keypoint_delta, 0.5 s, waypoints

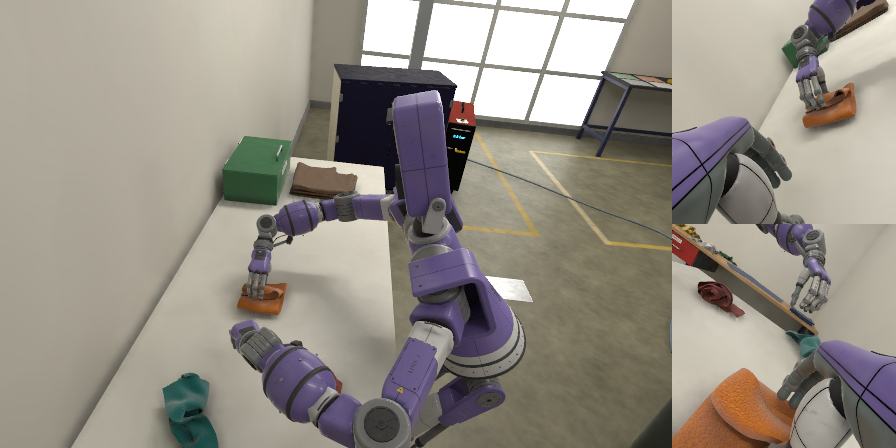R -160 953 1029, -3 93 -37, -6 -37 -93, 48, tips 15 15 124, 21 78 126, 4 77 125, -13 75 122. L -141 858 711, -10 98 18, 45 21 -87, 36, tips 15 -21 124, 21 -72 125, 4 -73 126, -13 -73 121. Base. Camera 991, 5 54 84, 100 -9 0

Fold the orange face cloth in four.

R500497499501502511499502501t500498500i499502500m500503499r501505500 L499499501498499503502501495t500501500i500500500m500500500r500500500 B500500500
